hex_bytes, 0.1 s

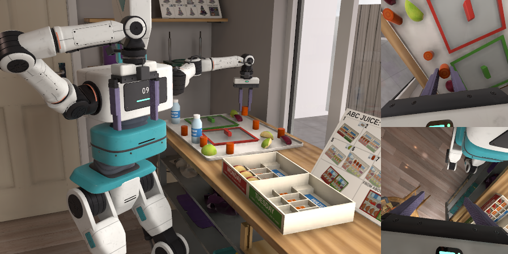R -154 297 1035, 0 100 0, 66 0 75, 128. L 292 490 1949, 0 100 1, -100 0 -3, 34. Base. Camera 1394, 0 29 96, 100 0 0

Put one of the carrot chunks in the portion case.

8008008008008008000009488247AF7FE8087DBC1F800800800
